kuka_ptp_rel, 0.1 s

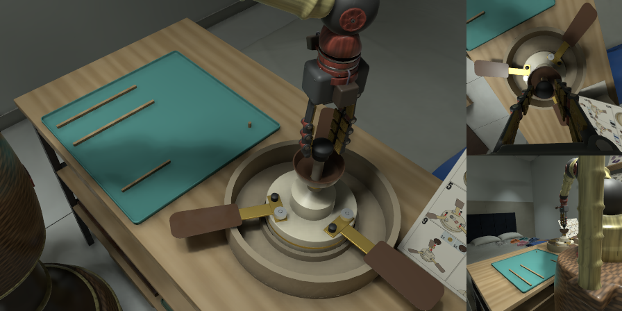R joints 38 46 14 50 0 70 69, 650 -484 250, 0 0 -100, 95 -30 0, 49. Torso joints 254. Base. Camera 169 -857 868, 40 54 -74, 79 -61 -1

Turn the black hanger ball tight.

PTP_REL {A1 0.07, A2 -0.23, A3 0.12, A4 0.21, A5 0.18, A6 -0.24, A7 -12.97}
